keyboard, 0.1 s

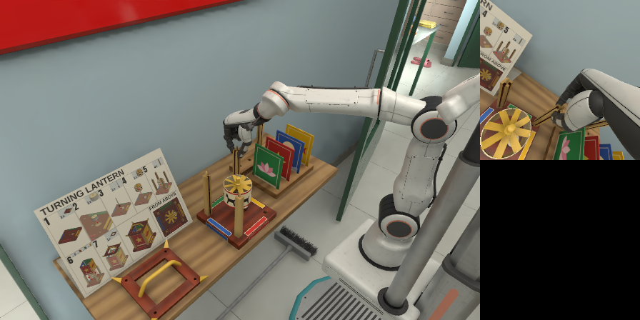R 5 712 981, -3 100 3, -75 -4 66, 5, tips 21 47 176, 22 83 178, 10 64 89, -14 61 80, -31 59 72. Base. Camera 948, 2 61 79, 100 -3 0

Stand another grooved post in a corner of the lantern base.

> x5
